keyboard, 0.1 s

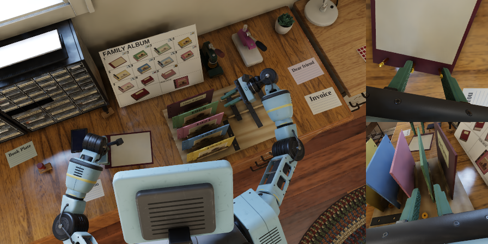R 182 1313 544, -82 47 -32, -36 0 93, 26. L -339 1410 325, 0 100 0, 11 0 -99, 54. Base. Camera 1435, 0 95 32, 100 0 0

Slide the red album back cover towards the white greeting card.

L> a3 w2 e3 x5
